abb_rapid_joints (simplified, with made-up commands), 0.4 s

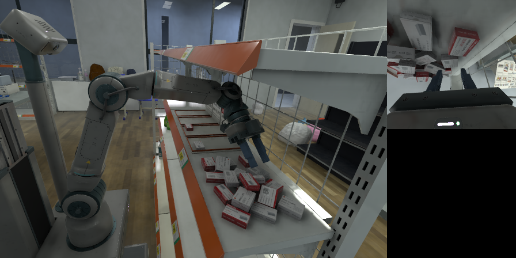R joints 2 13 1 85 -44 69 -101, 591 -154 1003, 26 -65 -71, 93 37 0, 45. Torso joints 257. Base. Camera 290 -561 1280, 22 90 -38, 98 -21 5
MoveAbsJ [1.6,12.8,0.6,84.6,-44.0,68.7,-101.4], v10, fine, tool0;
g_MoveTo 45.0;
Set_torso [257.4];
Set_base [0.0,0.0,0.0];

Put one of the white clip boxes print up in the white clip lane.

MoveAbsJ [1.1,12.8,0.4,88.1,-45.6,66.7,-97.9], v50, fine, tool0;
